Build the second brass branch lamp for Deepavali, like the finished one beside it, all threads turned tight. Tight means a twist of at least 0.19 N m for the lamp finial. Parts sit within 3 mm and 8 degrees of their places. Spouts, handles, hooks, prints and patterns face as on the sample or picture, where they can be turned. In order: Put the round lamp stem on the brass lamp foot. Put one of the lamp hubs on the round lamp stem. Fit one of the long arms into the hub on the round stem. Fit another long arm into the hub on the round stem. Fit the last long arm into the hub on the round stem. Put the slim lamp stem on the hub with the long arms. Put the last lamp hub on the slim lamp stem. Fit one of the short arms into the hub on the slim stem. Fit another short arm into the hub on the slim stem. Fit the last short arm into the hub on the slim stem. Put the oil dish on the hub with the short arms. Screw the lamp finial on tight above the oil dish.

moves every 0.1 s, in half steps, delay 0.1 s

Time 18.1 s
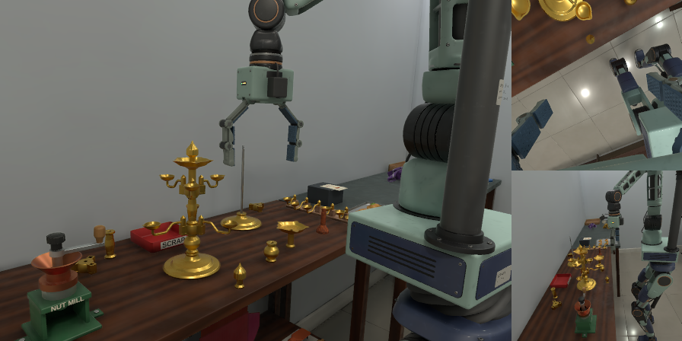C510 R502528435500600500584500554138e580418425

hold
B502497505
B507491518
B514483533
B520476545
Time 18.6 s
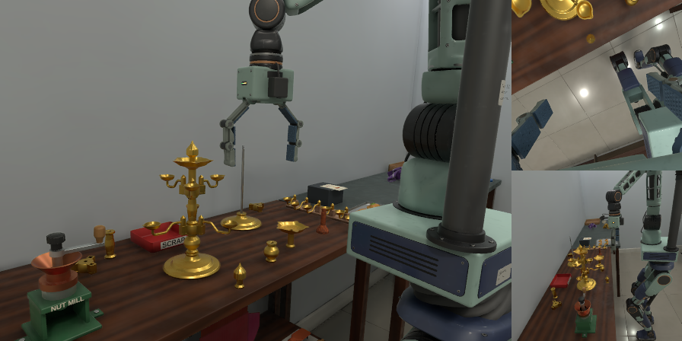C510 R502528435500600501582500557138e581418427

B522473552
B521474550
B517479541
B511487525
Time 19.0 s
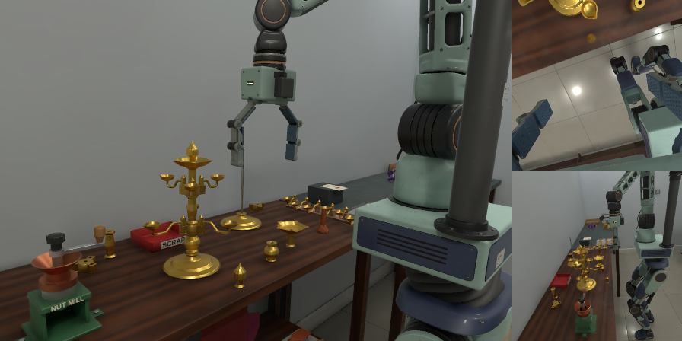C510 R504528436500600500574500568138e583418439

hold
hold
hold
hold
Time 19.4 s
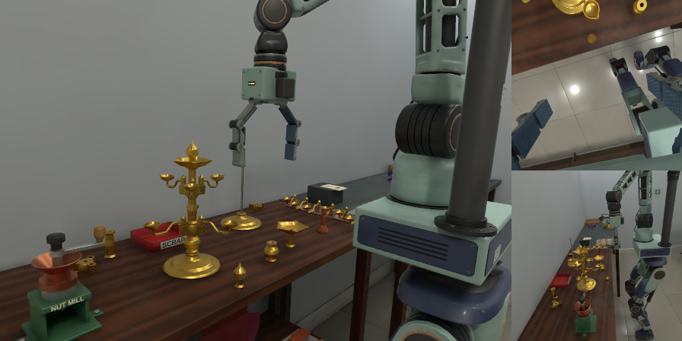C510 R504528436500600500571500571138e583418443

hold
hold
hold
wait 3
Re501500491
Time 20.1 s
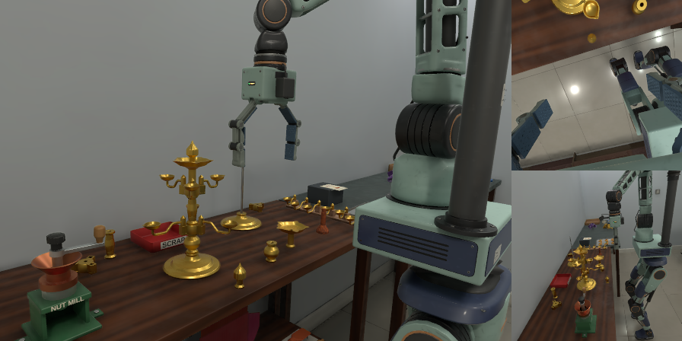C510 R504528436500600500571500571138e583418443

hold
hold
R500506504501504502460
R501512513503510503460
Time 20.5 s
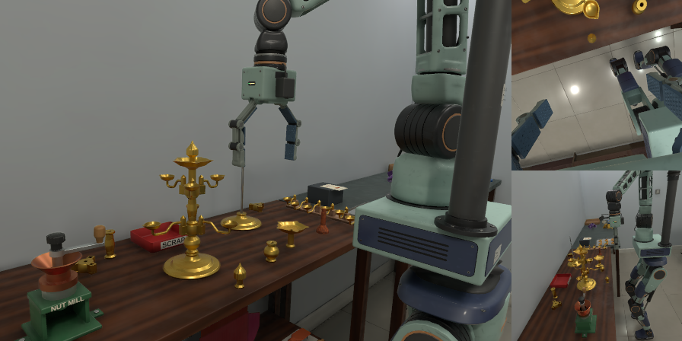C510 R504528436500600500571500570138e583418441

R502524525507518506460
R500534535509524507460
R499540544512530508460
R494540548513532510460
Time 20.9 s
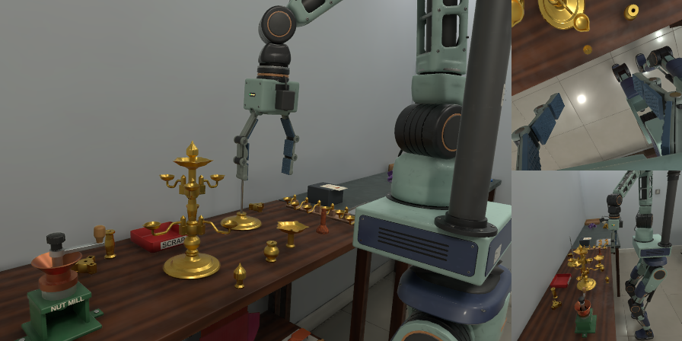C510 R504534442496600506581499559101e583418441

R493540551513532510469
R496540552514532507500
R498542555515532504500
R496542556515532504500
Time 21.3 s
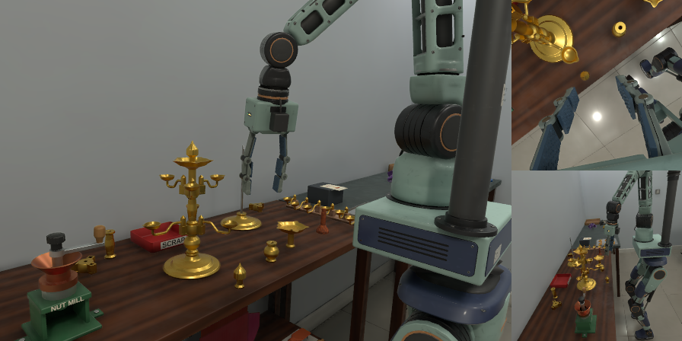C510 R503543453493598517593500538062e578419440

R498546555516532506500e450508495
R500548556515532504500
R504552561517532504500
R504554561516532502500
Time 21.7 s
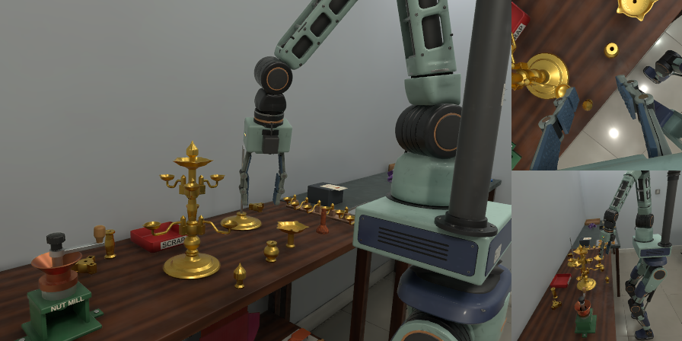C510 R503553466496596529599500514062e567421438

R513558560516532502500e423528472
R520562561518532501500
R529566553517530499500
R532562545514526498500
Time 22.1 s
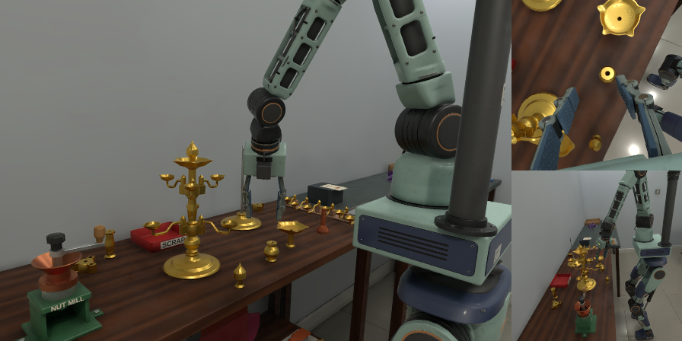C510 R506566479504591541599500490062e550427433

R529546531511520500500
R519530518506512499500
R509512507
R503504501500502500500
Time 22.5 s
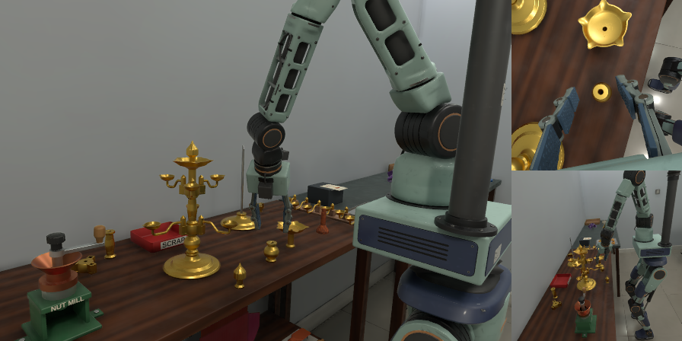C510 R512575485511588546597500477062e536435428

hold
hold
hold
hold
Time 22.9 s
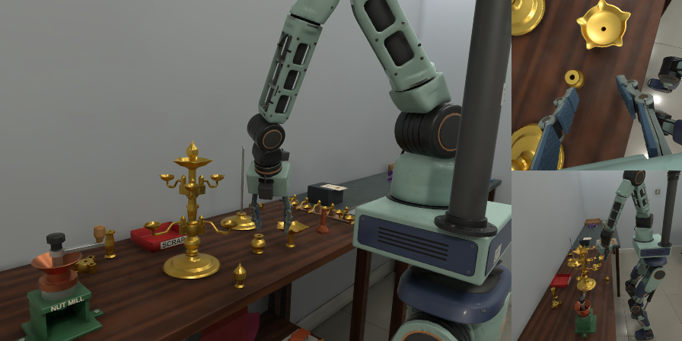C510 R512575485511588545597500477062e536435428

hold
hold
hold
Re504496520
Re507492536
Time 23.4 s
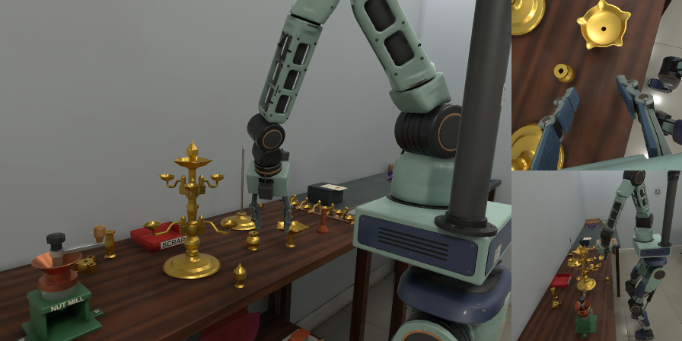C510 R512575485511588545597500477062e536435428

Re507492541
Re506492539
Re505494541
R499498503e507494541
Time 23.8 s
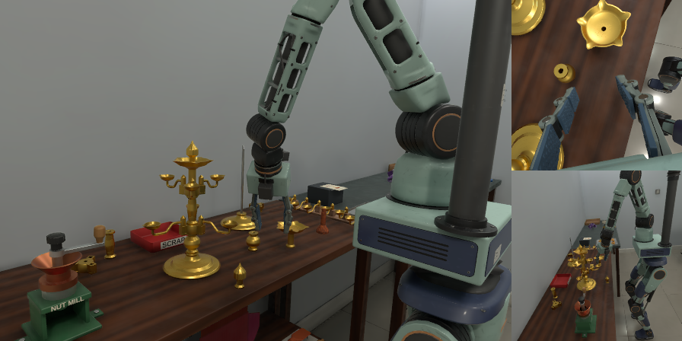C510 R512576485511588545597500477062e537434435

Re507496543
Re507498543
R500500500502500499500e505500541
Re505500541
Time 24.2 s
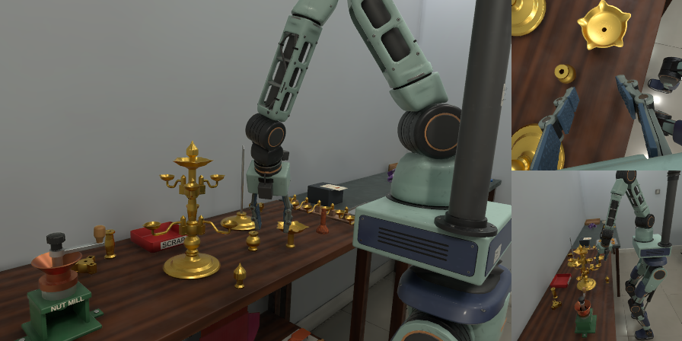C510 R512575485511589545597500477062e539433444

R498494501500498500500e512496532
R493482503498492501500e522488515
R485462500500482500500e539476499
R476438495500474500500
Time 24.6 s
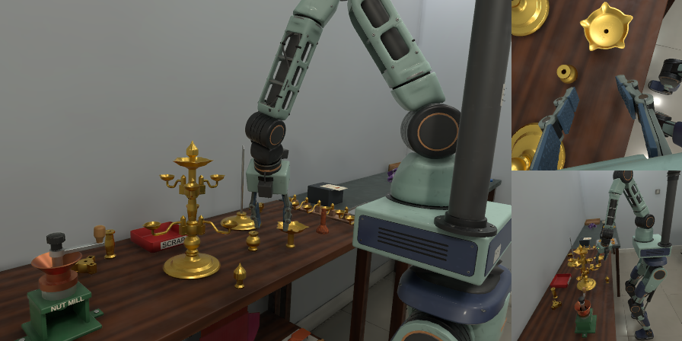C510 R511574485510588546598500479062e541432451

R473418492500466500500
R473408492500462500500
R473410492500462500500
R468408492500460500500
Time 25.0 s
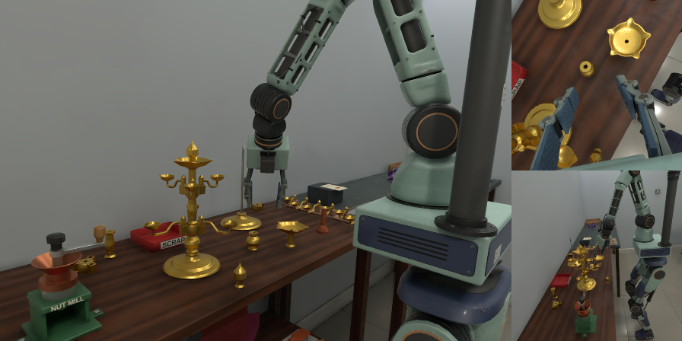C510 R506560484500588547600500499062e558424448

R470410491502462499500
R471410493502462499500
R472408495499462498500
R472408497499460498500
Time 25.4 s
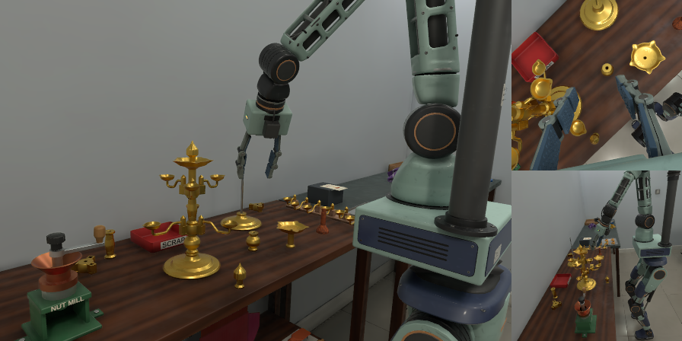C510 R499537482484588545595500532062e577419442

R471408499500460500500
R472408501500460500500
R474408505502460499500
R473408509502460499500
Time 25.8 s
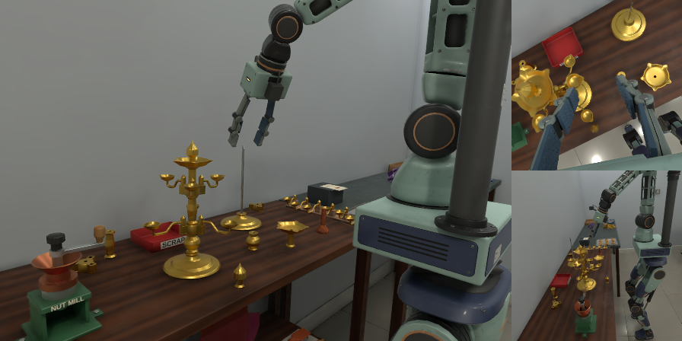C510 R493517482472588538581501558062e590418437

R476416519500462500500
R478428529500466500500
R487462536500470500500
R499508538502470499500
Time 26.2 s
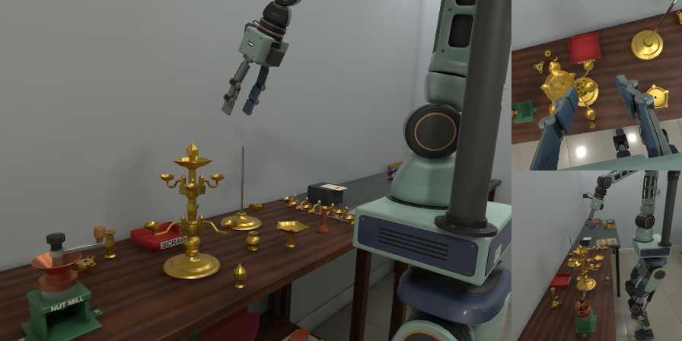C510 R487498486463588529562500578062e595419437

R509550537502468499500
R515578530500466500500
R517590523500462500500
R517594519501460502500
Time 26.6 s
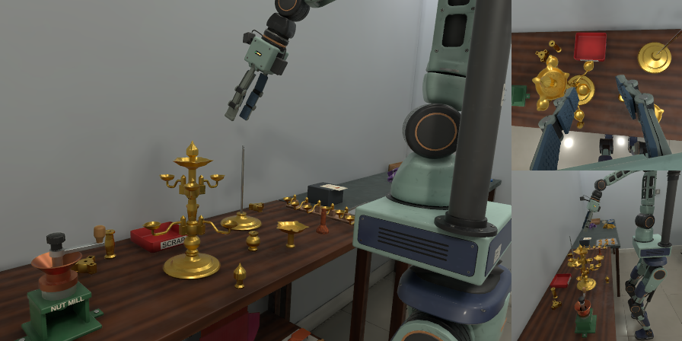C510 R489506493458588519542500591062e593418440

R518592516503460501500
R519596514502460499500
R518594512500460500500
R516594513501460502500
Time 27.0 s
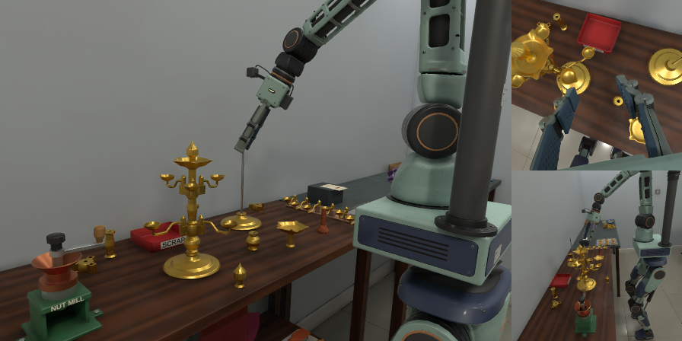C510 R492524497454588508518500598062e583418445

R516592513503460501500
R517592510503460501500
R517594510500460500500e424534572
R518594512500460500500e429542578
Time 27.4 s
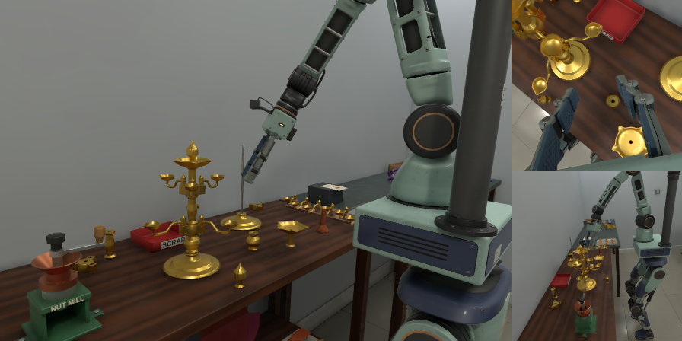C510 R497548499454588493485500599062e565422454

R517594510503460501500
R517588508503462501500
R513572505502470499500
R509550505502480499500
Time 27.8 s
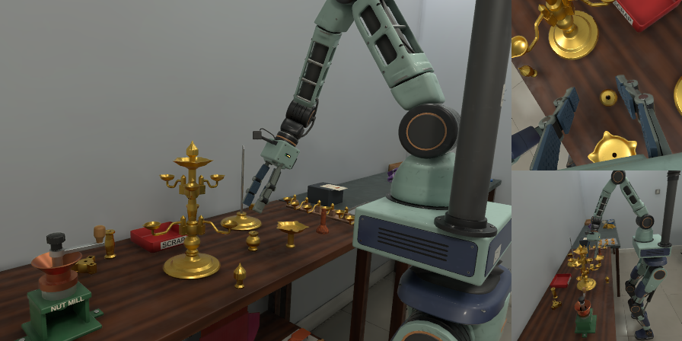C510 R501568501458588479456500590062e550433472

R505528502500488500500
hold
hold
hold
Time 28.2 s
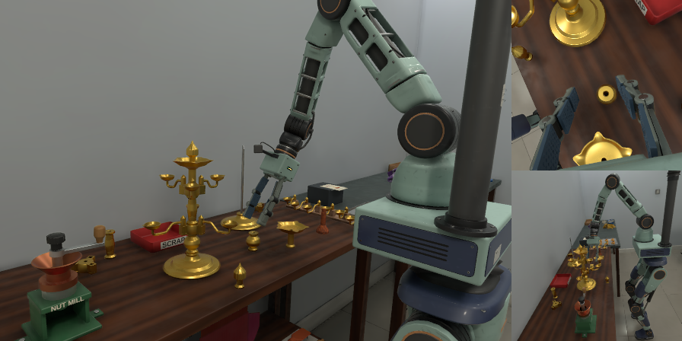C510 R502575502460588475447500585062e546438478

hold
R499510507
R497524512
R495548513
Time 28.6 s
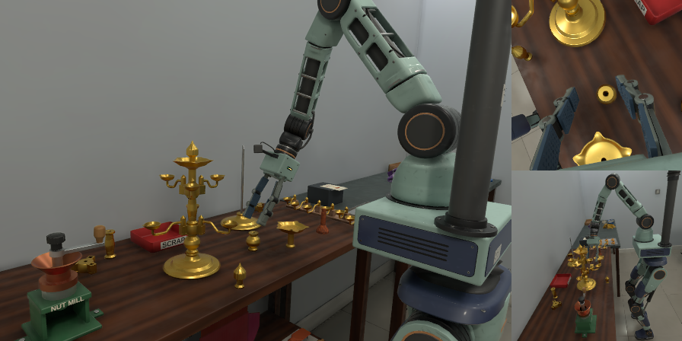C510 R502576503460588475448500585062e546438478

R495564509
R500570504
R499562503503500501500e477542534
R500544500
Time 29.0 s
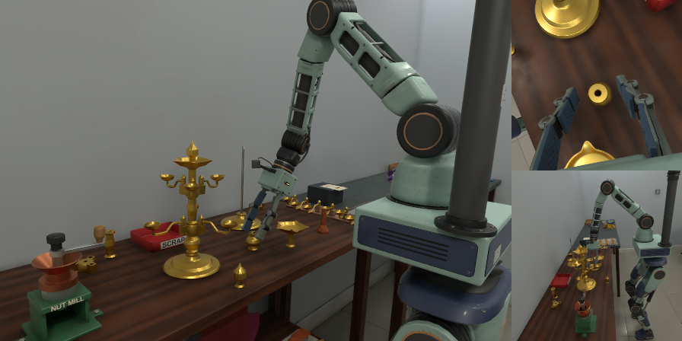C510 R501588504460588475447501585062e541447487

R500528500
R501512502
hold
hold
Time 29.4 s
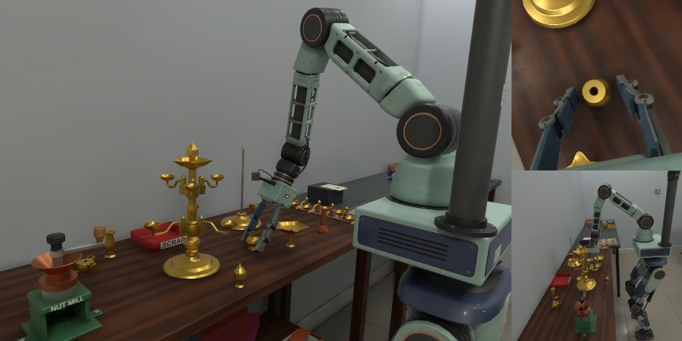C510 R501595505460588476447500585062e539451490

R500500500500500500460
R500500500500500500460
R500500500500500500460
R500500500500500500460
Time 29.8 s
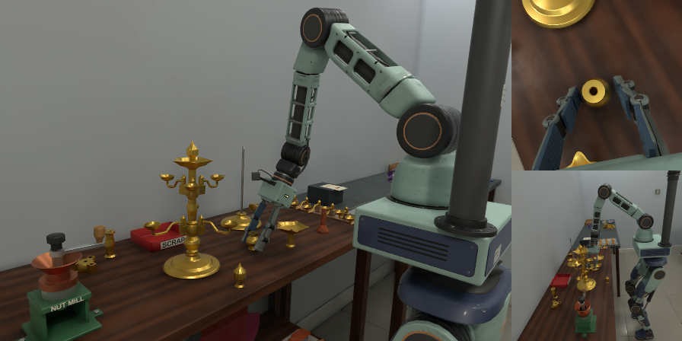C510 R501595505460588476447500585049e539451490

R500500500500500500460
R500500500500500500490
R500500500500500500490
R500500500500500500490
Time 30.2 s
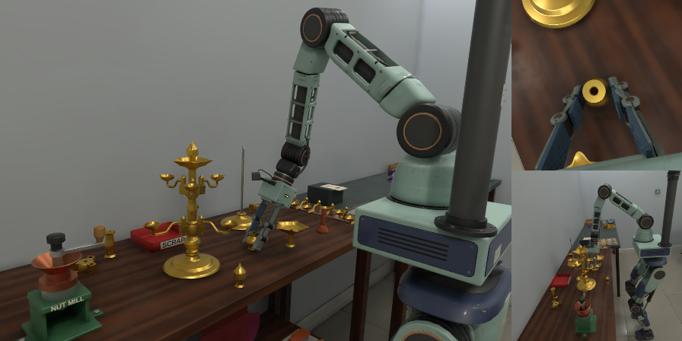C510 R501595505460588476447500585039e539451490

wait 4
R500486500
R500470500
R499444507500502500500
R497422519500504500500
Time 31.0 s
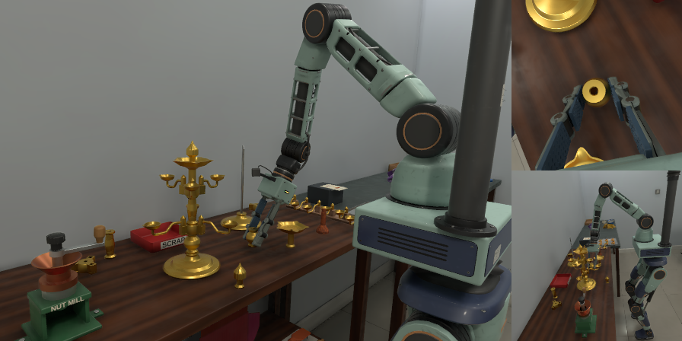C510 R501591505460588476448500585039e540449489

R496410537500504500500
R493406551498506501500e522462465
R490406559498506501500e518472471
R489408561500506500500e518476477
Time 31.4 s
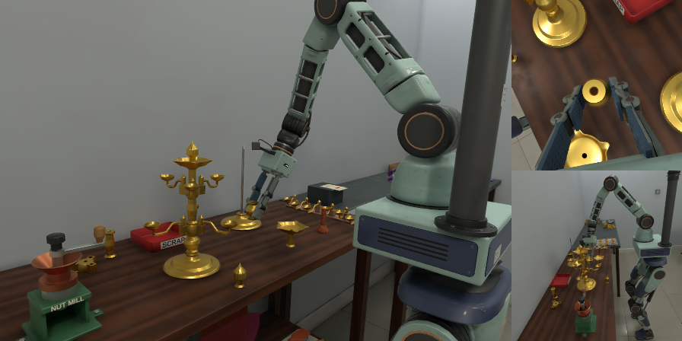C510 R500572513459588477451500587039e545440481

R490408563500508500500e519480483
R490412563501508502500e516486491
R488414564501508502500
R489412566501510502500
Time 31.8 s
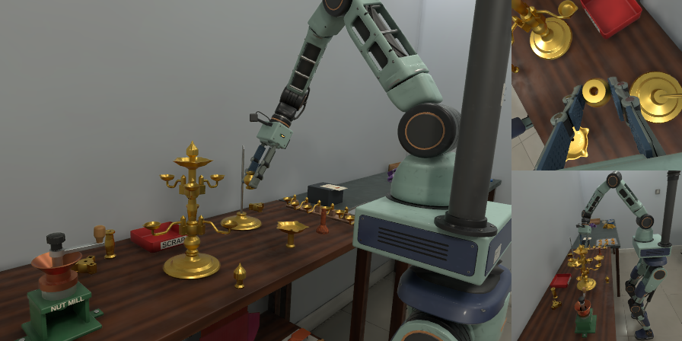C510 R497553527458588480456500590039e549435477

R489412566501510502500
R487410566501510502500
R485414567500510500500
R484418570500510500500
